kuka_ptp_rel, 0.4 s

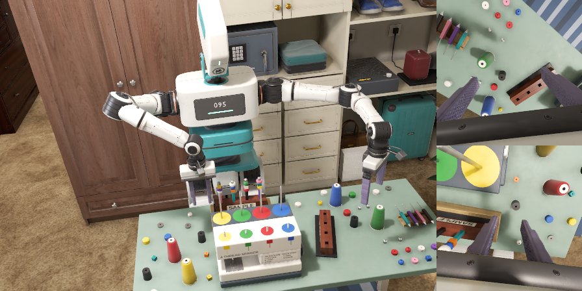R joints 122 27 -129 118 -72 58 -103, 374 -120 209, -1 0 -100, -1 -100 0, 48. L joints 90 67 -87 73 -91 93 -129, 491 507 238, 0 0 -100, 70 -71 0, 128. Torso joints 397. Base. Camera 1663 -105 1270, -84 5 -54, 11 99 -9

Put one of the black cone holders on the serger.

R: PTP_REL {A1 -17.58, A2 3.06, A3 1.05, A4 -3.02, A5 -18.37, A6 -0.85, A7 4.70}
L: PTP_REL {A1 -0.04, A2 0.03, A3 -0.01, A4 0.04, A5 0.00, A6 -0.05, A7 0.01}
